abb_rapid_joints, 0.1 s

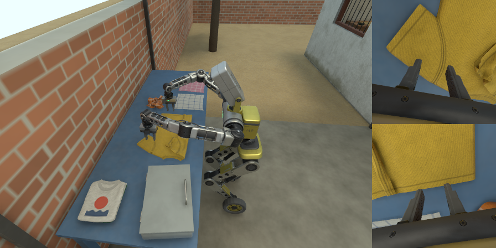R joints 114 33 -120 75 -64 83 -55, 524 -221 67, -5 0 -100, 100 0 -5, 38. L joints 103 9 -112 39 113 -89 -63, 605 135 68, 0 0 -100, -100 0 0, 46. Torso joints 240. Base. Camera 232 1061 1013, 10 -76 -65, -99 -12 -1
T_ROB_R: MoveAbsJ [114.5,32.8,-119.8,74.8,-64.0,83.4,-55.5], vmax, fine, tool0;
T_ROB_R: g_MoveTo 38.3;
T_ROB_L: MoveAbsJ [103.4,8.9,-111.6,38.9,113.2,-88.6,-63.0], vmax, fine, tool0;
T_ROB_L: g_MoveTo 46.2;
Set_torso [240.4];
Set_base [0.0,0.0,0.0];

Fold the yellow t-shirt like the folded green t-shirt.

T_ROB_R: MoveAbsJ [114.6,32.8,-119.8,75.0,-64.0,83.5,-55.4], vmax, fine, tool0;
T_ROB_L: MoveAbsJ [103.5,9.0,-111.6,39.3,113.2,-88.6,-62.8], vmax, fine, tool0;
Set_base [49.2,0.0,-0.1];
